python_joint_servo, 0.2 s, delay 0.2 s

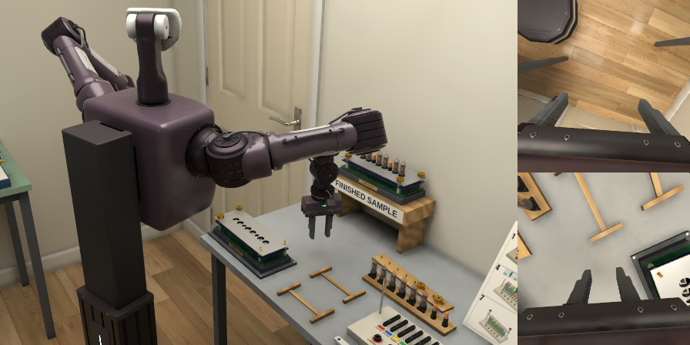R joints 105 43 -126 104 -62 4 95, 462 -220 906, 0 0 -100, -80 60 0, 38. L joints -12 127 -28 111 -39 22 115, 344 508 965, 0 0 -100, 0 100 0, 110. Torso joints 775. Base. Camera -716 -944 1741, 70 57 -42, 63 -77 1
right.servo_j([1.826, 0.750, -2.205, 1.810, -1.081, 0.078, 1.662])
right.gripper.move(0.038)
left.servo_j([-0.202, 2.222, -0.491, 1.929, -0.689, 0.376, 2.003])
left.gripper.move(0.110)
torso.move(0.775)
base.move(0.000, 0.000, 0.000)

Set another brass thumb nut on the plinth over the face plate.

right.servo_j([1.787, 0.926, -2.171, 1.651, -1.135, 0.094, 1.351])
